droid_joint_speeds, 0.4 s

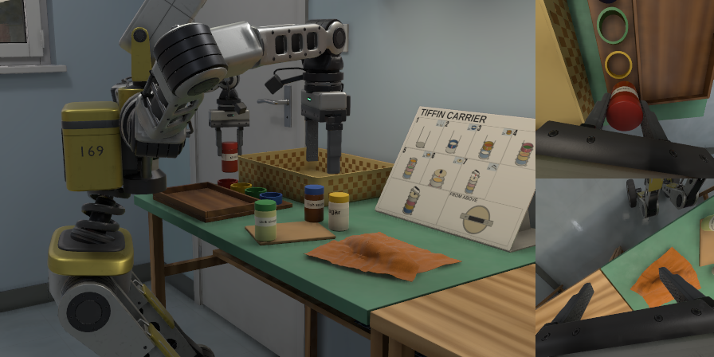R joints -6 115 26 118 -59 94 -144, 325 -334 236, 0 0 -100, 0 100 0, 110. L joints 93 99 -83 114 -86 100 -74, 302 460 125, 0 0 -100, -100 0 0, 47. Torso joints 330. Base. Camera -35 -1438 446, 23 95 -20, 97 -23 -1

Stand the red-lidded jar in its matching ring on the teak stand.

[-0.01, -0.01, 0.00, 0.01, -0.01, 0.00, 0.01, 0.00, 0.05, 0.08, -0.16, -0.11, -0.07, -0.10, -0.11, 0.67, 0.005, 0.000, 0.000, 0.000]
